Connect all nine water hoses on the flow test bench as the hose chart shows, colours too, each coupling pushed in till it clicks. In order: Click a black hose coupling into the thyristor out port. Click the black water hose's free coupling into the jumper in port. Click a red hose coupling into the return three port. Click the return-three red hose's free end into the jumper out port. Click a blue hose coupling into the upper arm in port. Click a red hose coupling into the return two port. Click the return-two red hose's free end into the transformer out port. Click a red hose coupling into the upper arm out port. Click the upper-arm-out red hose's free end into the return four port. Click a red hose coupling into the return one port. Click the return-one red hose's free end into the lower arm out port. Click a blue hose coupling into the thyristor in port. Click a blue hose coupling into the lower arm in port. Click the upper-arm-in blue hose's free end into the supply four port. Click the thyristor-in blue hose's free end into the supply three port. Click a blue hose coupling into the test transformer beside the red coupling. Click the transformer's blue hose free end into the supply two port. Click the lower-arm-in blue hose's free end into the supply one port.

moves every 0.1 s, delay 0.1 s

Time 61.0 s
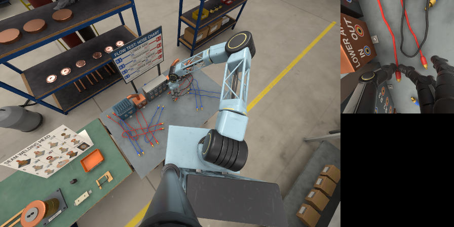C568 R506749416496600508541509409001t500487677i530595676m500511678r470597676e589602380 E505568

R500488483498516502500e508491496
R498495485497526504500e508498497
R498498488497533505500e509500497
R498499488497535505500e509499497
R498499488497535505500e507500498
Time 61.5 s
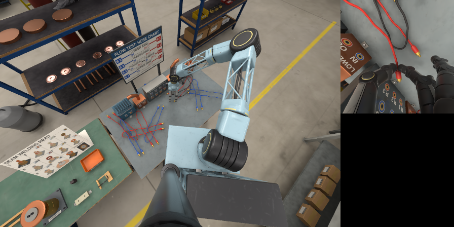C568 R505745410493600507503507400001t500487677i530595676m500511678r470595676e592599378 E505568

R498500488498534506500e510502497
R498500488499533506500e516509496
R498500488499533505500e517510496
R497500489500531505500e513509497
R496501489501530505500e509509498
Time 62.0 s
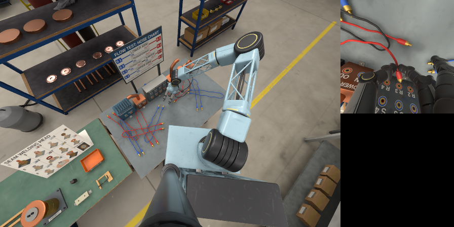C568 R503745403488599511441502419000t500487677i530595676m500511678r470595676e598603377 E505568

R492503488502527504500e506513500
R481509483501518503500
R472515485500509502500
R473516498500503500500
R482513510
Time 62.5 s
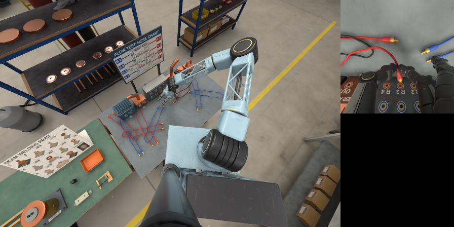C568 R494750398487598516421500439000t500487677i530595676m500511678r470595676e594611380 E505568

R492506510
Re502507500
hold
hold
hold
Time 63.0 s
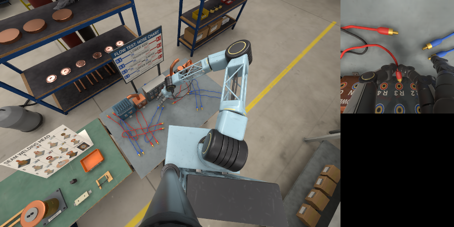C568 R492751401488598516421500439000t500487677i530595676m500511678r470595676e592614380 E505568

hold
R500500500500501501500
R499500502500501500500
R496500507498501498500
R493499510
